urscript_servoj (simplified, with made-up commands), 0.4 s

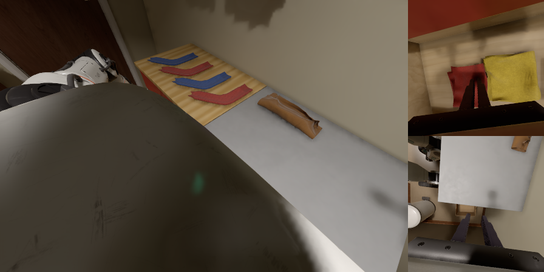R joints 107 59 -88 108 98 -98 -40, 452 -283 912, 14 0 -99, 99 -1 14, 34. L joints 49 74 -122 54 124 -18 -30, 243 724 468, 8 23 -97, 2 -97 -23, 8. Torso joints 219. Base. Head 50 55. Camera 116 55 1177, 37 44 -82, 77 -64 0
right: servoj([1.8723, 1.0322, -1.5388, 1.8895, 1.7057, -1.7084, -0.6915])
right: rq_move(187)
left: servoj([0.8598, 1.2944, -2.1308, 0.9512, 2.1652, -0.3144, -0.5304])
left: rq_move(238)
set_torso([0.219])
set_base([0.000, 0.000, 0.0000])
set_head([0.8717, 0.9613])

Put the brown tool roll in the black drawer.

left: servoj([1.0510, 1.4040, -2.2317, 1.1154, 1.8854, -0.3440, -0.3070])
left: rq_move(190)
set_head([0.8703, 0.9607])
